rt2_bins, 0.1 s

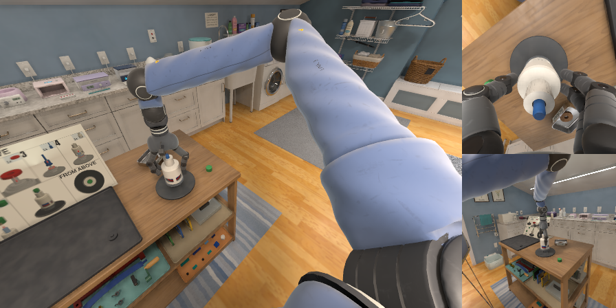R 734 -33 897, -1 1 -100, 25 97 0, 80, tips 0 -52 176, 15 50 178, -15 51 178. Camera 134 -40 1430, 69 -32 -65, -42 -91 0

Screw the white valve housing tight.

0 129 128 128 128 128 166 121 128 128 128 128 128 128 128 128 128
